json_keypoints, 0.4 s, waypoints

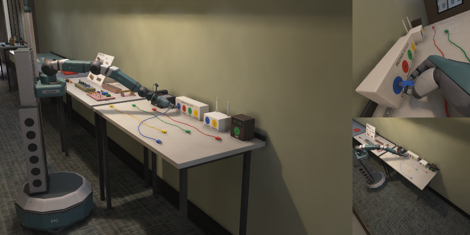R 864 -335 48, 84 26 -47, 21 -96 -16, 6, tips 15 32 124, 15 61 125, 6 45 63. Base. Camera 229 -2611 683, 26 92 -29, 96 -27 0
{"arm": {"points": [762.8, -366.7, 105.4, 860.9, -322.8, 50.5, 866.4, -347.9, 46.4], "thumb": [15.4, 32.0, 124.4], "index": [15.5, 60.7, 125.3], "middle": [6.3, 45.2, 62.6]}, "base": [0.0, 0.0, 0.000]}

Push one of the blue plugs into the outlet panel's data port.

{"arm": {"points": [766.5, -365.3, 105.2, 865.3, -324.3, 49.9, 869.6, -343.6, 46.8], "thumb": [16.2, 39.9, 122.3], "index": [16.5, 53.4, 123.2], "middle": [6.2, 45.3, 62.6]}}
